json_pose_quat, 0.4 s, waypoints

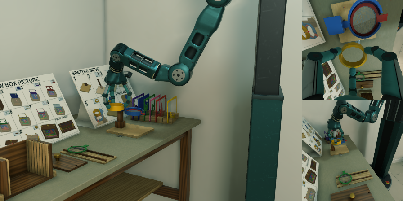R 516 -47 145, 1 0 -100, -58 81 0, 68, tips 0 -41 152, 37 21 152, -37 21 152. Base. Camera -68 1559 536, 25 -94 -21, -97 -26 1
{"arm": {"position": [0.516, -0.047, 0.145], "rotation": [0.004, -0.306, 0.952, 0.000], "gripper": 0.068, "thumb": [0.000, -0.041, 0.152], "index": [0.037, 0.021, 0.152], "middle": [-0.037, 0.021, 0.152]}, "base": [0.000, 0.000, 0.000]}

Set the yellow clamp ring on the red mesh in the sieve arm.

{"arm": {"position": [0.460, -0.106, 0.168], "rotation": [0.000, -0.144, 0.990, 0.000], "gripper": 0.053, "thumb": [0.000, -0.013, 0.142], "index": [0.002, 0.002, 0.137], "middle": [-0.002, 0.001, 0.137]}}
